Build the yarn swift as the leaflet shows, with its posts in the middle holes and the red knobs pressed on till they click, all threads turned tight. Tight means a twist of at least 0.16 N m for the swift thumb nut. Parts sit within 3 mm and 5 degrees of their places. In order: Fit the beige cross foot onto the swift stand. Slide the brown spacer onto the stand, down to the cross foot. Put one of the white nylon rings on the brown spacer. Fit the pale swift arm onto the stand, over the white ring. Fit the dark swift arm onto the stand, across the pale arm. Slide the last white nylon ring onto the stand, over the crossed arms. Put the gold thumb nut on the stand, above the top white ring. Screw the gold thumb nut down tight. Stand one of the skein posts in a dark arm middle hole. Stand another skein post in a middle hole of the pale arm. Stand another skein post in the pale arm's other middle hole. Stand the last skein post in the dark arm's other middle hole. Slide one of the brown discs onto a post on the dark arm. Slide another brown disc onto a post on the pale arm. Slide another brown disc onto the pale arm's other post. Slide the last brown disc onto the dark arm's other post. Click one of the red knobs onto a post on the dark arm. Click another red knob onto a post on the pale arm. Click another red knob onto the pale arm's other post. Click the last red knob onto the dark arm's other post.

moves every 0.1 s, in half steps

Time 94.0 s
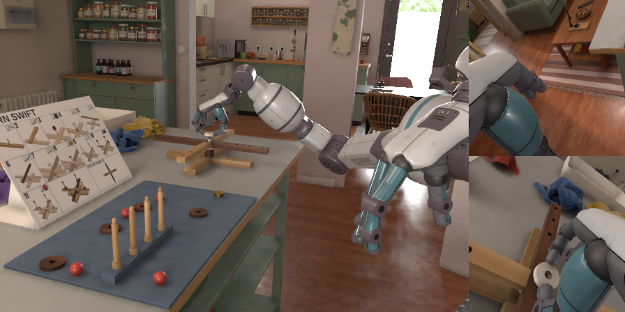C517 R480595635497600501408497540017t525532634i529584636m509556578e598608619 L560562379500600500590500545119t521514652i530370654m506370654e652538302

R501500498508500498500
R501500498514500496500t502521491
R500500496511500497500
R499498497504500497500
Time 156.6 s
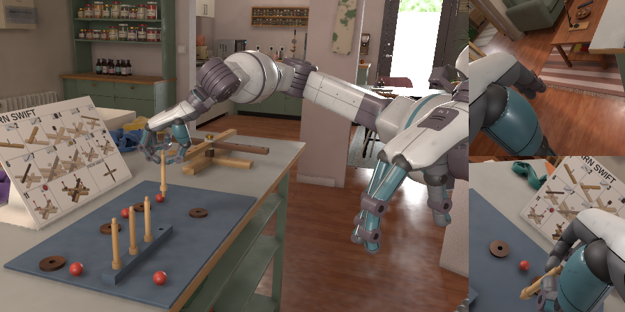C517 R458583505492600500401492509000t525544633i527571635m509554580e552537598 L560562379500600500590500545119t521514652i530370654m506370654e653538302

R487490616500510500500
R487492616501510498500
R488492619501512498500
R488492619503512499500
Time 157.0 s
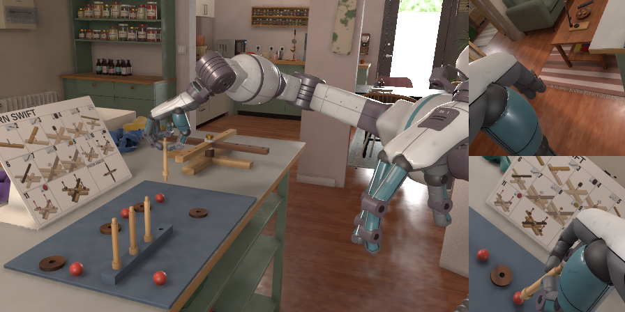C517 R456581529492600500402492516000t525544633i527571635m509555578e561550609 L560562379500600500590500545119t521514652i530370654m506370654e653538302

R486490618502512501500
R487490616502510501500
R487490616502510501500
R487492616503512499500
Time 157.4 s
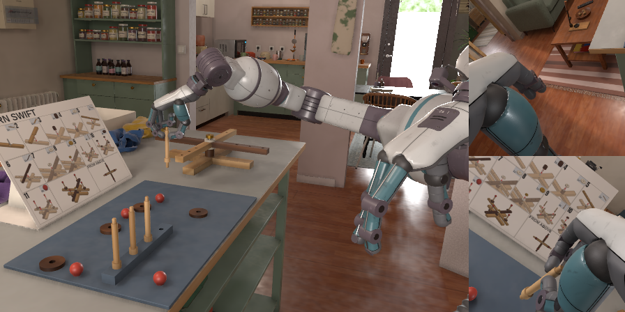C517 R453579553492600501403492523000t525544633i527571635m509555578e569562614 L560562379500600500590500545119t521514652i530370654m506370654e653538302

R487490616503512499500
R487490616502512501500
R486490618502510501500e521532511
R488492619500510500500
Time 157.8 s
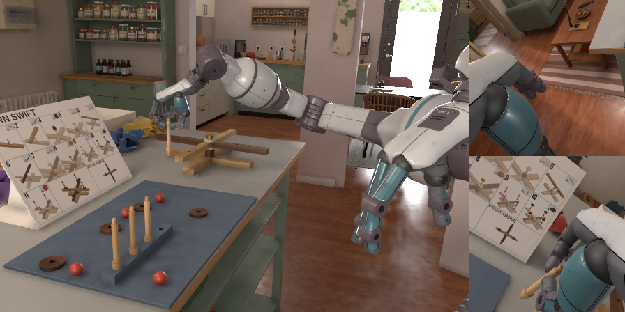C517 R450577577492600502405492531000t525544633i527571635m509555578e573571617 L560562379500600500590500545119t521514652i530370654m506370654e653538302

R486490618503512499500
R487488616502512501500
R487488616502510501500
R487490616502510501500
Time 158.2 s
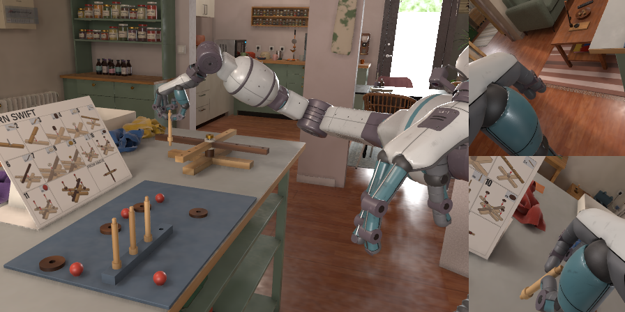C517 R448575601492600502408492538000t525544633i527571635m509555578e576574618 L560562379499600500590500545119t521514652i530370654m506370654e653538302

R486490618502512501500
R487492616502512501500
R487490616502510501500
R486488618502510501500
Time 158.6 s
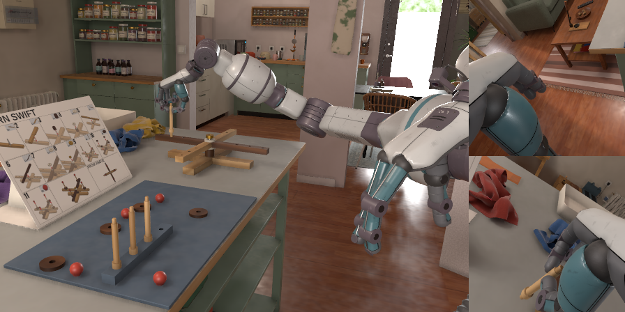C517 R445573625493600502411492544000t525544633i527571635m509555578e575574618 L560562379500600500590500545119t521514652i530370654m506370654e653538302

R487492616502508501500
R488502610504506502500
R488510598
R490522568
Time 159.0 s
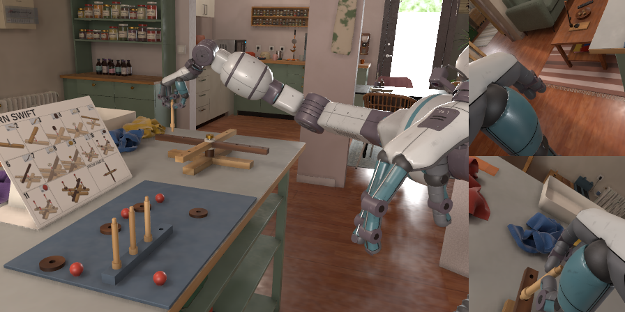C517 R443574647493600503412492547000t525544633i527571635m509555578e573570617 L560562379499600500590501545119t521514652i530370654m506370654e653538302

R494528536
R498522512
hold
hold
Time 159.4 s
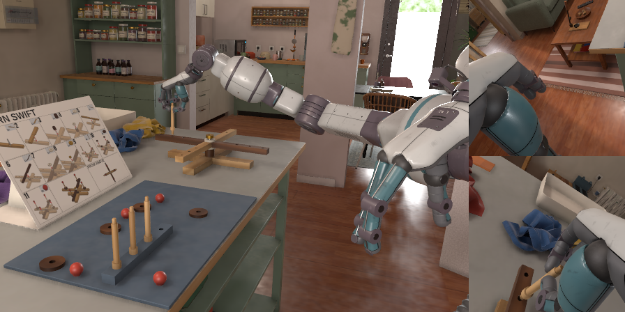C517 R443578649492600504412491547000t525544633i527571635m509555578e574571617 L560562379500600500590500545119t521514652i530370654m506370654e653538302

hold
hold
hold
R500506500
R499510502
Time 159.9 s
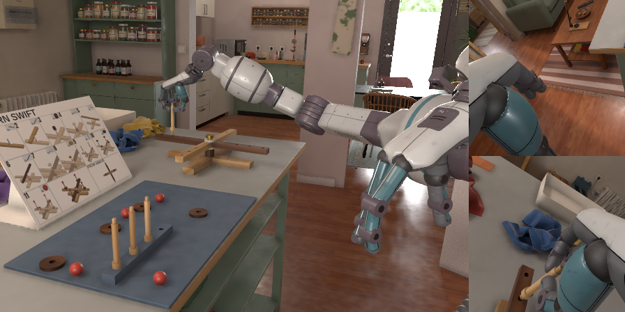C517 R443578649492600504412491547000t525544633i527571635m509555578e574572617 L560562379500600500590500545119t521514652i530370654m506370654e653538302

R499512502
R497510501
R498512499
R500512500e504496505
